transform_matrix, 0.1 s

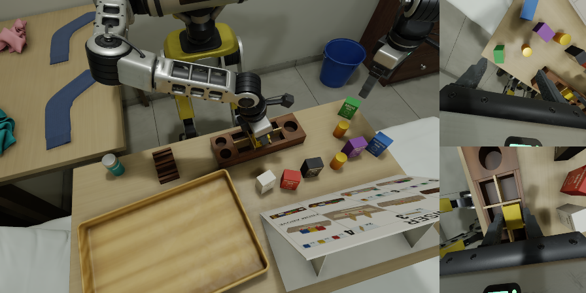R 432 95 863, -3 26 -97, 99 11 0, 37. L 419 397 976, 0 0 -100, 48 -88 0, 90. Base. Camera 805 -78 1471, -51 7 -86, 21 98 -5
right matrix: -0.105 0.994 -0.026 0.432 0.959 0.108 0.260 0.095 0.262 0.003 -0.965 0.863; gripper: 0.037
left matrix: 0.880 0.475 0.002 0.419 0.475 -0.880 0.004 0.397 0.004 -0.002 -1.000 0.976; gripper: 0.090
base: 0.000 0.000 0.000

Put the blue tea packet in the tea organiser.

right matrix: -0.140 0.990 -0.036 0.431 0.953 0.144 0.267 0.084 0.270 0.003 -0.963 0.901
left matrix: 0.880 0.476 0.003 0.450 0.476 -0.880 0.005 0.408 0.005 -0.003 -1.000 0.968; gripper: 0.074
